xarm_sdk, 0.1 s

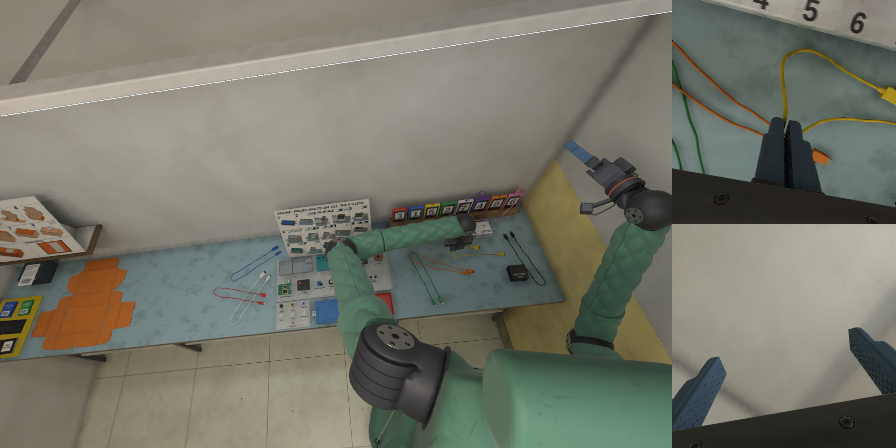R 758 -38 737, 75 65 -14, -42 62 66, 110. L 724 153 97, 0 0 -100, 48 -88 0, 3. Base. Camera -2 228 1422, 42 30 -85, 42 -90 -11
right.set_servo_cartesian([757.5, -37.9, 737.2, 101.6, 47.5, 139.5])
right.set_gripper_position(850)
left.set_servo_cartesian([724.3, 153.2, 97.4, -179.7, 0.1, 28.6])
left.set_gripper_position(23)
base.move(0.0, 0.0, 0.0)

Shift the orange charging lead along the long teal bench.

right.set_servo_cartesian([757.6, -38.1, 737.3, 101.5, 47.5, 139.4])
left.set_servo_cartesian([707.7, 181.7, 64.1, -179.7, 0.0, 28.6])
left.set_gripper_position(29)
